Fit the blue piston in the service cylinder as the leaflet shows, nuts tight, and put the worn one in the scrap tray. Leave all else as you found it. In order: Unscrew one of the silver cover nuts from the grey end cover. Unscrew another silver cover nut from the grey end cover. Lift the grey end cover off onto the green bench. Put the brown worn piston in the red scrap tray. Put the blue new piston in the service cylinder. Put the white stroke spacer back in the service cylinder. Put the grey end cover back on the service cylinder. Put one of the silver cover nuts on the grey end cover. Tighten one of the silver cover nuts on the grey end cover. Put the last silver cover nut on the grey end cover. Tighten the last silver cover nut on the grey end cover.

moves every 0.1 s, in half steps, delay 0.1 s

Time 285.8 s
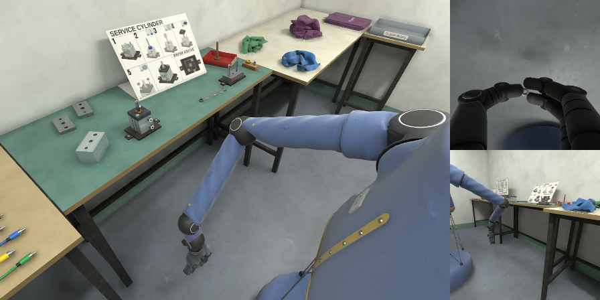C544 R482807369499600500565501576002t500486659i515506659m485514661e528658443

R498390500e485432528
R500390498
R500390498
R500390498
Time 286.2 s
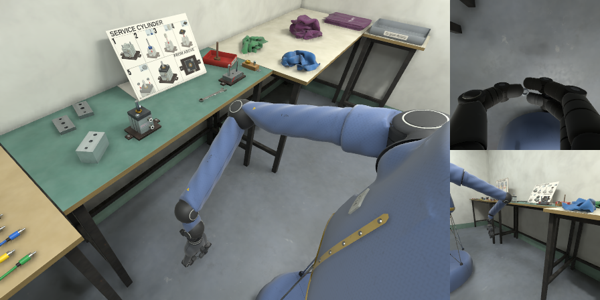C544 R482783369499600500565501576002t500486659i515506659m485514661e527643450

R500392498
R498392498
R500392498e491432513
R500392496e491428511
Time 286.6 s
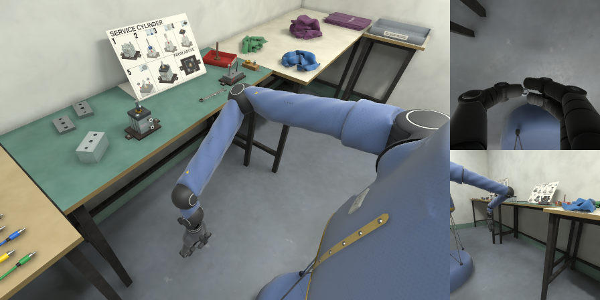C544 R482759369499600500565501576002t500486659i515506659m485514661e526629456

R500390496e493428511
R500392498500498498500e497430510
R498392498500496498500
R498390496500494498500
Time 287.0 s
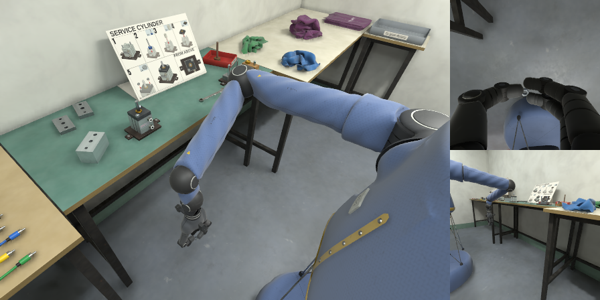C544 R482736369499600500564501577002t500486659i515506659m485514661e525612459

R500390498502494498500
R500390498502494498500
R500390496500494496500
R500392496500494496500e506424503
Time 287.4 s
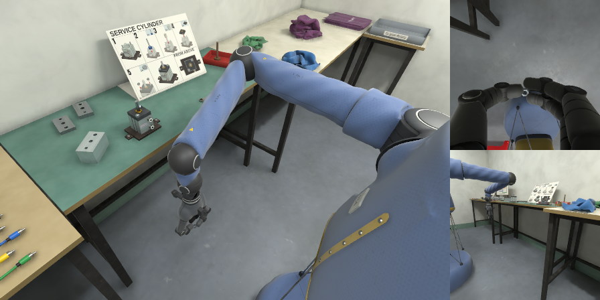C544 R482712369499600500561500580002t500486659i515506659m485514661e526596461

R498390496500494498500
R500396496500494498500
R500436496500496498500
R500478498m500493497
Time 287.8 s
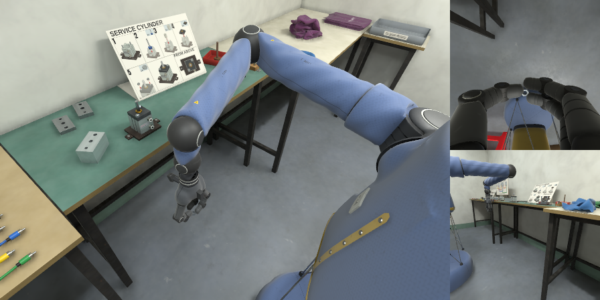C544 R482690369499600500557501582002t500486659i515506659m485514661e528580462

hold
hold
hold
hold
R500498496
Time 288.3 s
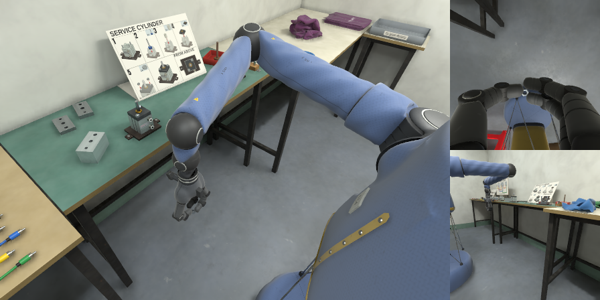C544 R482689369500600500557500582002t500486659i515506659m485513661e528578462

hold
hold
hold
R502452498500496500500
R502404496500492500500
